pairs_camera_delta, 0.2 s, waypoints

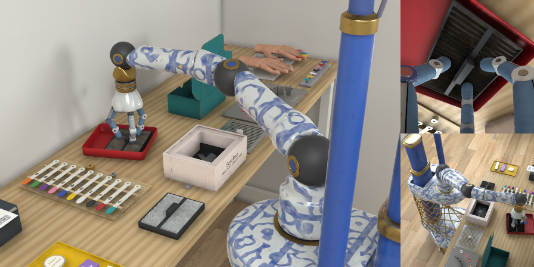R -210 4 1642, 1 88 47, 98 8 -18, 43, tips 0 -34 147, 26 14 146, -22 13 146. Base. Camera 815, -2 -88 -47

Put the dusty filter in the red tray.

position x=-1 y=-15 z=-9 rotation rx=+0.5 ry=+0.0 rz=+1.0 grip=-4 thumb thumb_x=+0 thumb_y=+5 thumb_z=+0 index index_x=-2 index_y=-1 index_z=+1 middle middle_x=-1 middle_y=+1 middle_z=+0 | base forward=+0 left=+0 turn_left=+0.0
